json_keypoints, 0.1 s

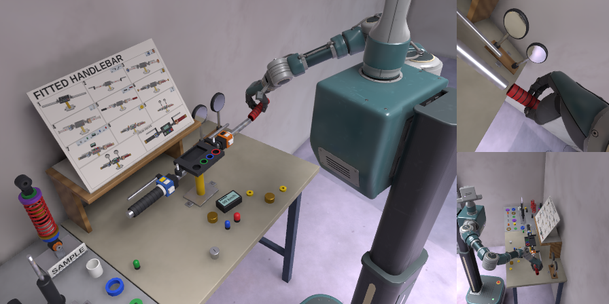R 604 -178 173, 7 -26 -96, 97 26 0, 23, tips 15 27 124, 23 66 125, 6 66 125, -10 42 56, -22 42 51. Base. Camera -306 627 924, 64 -46 -62, -61 -79 -3
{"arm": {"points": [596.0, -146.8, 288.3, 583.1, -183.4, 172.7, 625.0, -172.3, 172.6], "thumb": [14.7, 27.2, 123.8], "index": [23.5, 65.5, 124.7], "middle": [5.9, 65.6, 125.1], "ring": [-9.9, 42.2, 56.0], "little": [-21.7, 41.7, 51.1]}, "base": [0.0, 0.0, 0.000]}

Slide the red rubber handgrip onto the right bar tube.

{"arm": {"points": [595.0, -140.6, 288.1, 589.8, -177.2, 173.0, 617.3, -169.9, 173.0], "thumb": [16.1, 37.6, 120.8], "index": [22.8, 61.0, 123.7], "middle": [6.0, 61.0, 123.2], "ring": [-10.0, 42.4, 55.7], "little": [-21.1, 40.9, 51.9]}, "base": [-0.1, 0.2, 0.000]}
